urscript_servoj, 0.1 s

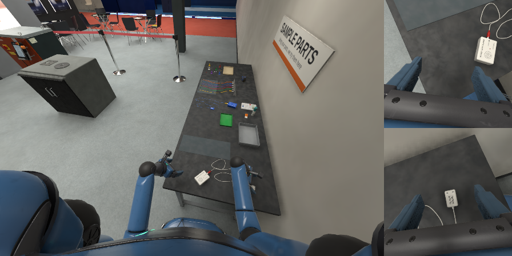R joints -3 0 95 -39 -105 -79, 398 -332 864, -16 -61 -77, -97 26 0, 94. L joints 4 -18 125 25 -79 138, 420 143 934, 47 -39 -79, -65 -76 0, 93. Torso joints 745. Base. Camera 107 9 1667, 65 7 -76, 11 -99 0
servoj([-0.0564, -0.0051, 1.6621, -0.6757, -1.8372, -1.3751]) # right
rq_move(0) # right
servoj([0.0646, -0.3164, 2.1887, 0.4447, -1.3856, 2.4027]) # left
rq_move(2) # left
set_torso([0.745])
set_base([0.000, 0.000, 0.0000])

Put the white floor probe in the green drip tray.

servoj([-0.0522, -0.0125, 1.5824, -0.6788, -1.7602, -1.3492]) # right
rq_move(109) # right
set_base([0.000, 0.000, 0.0003])
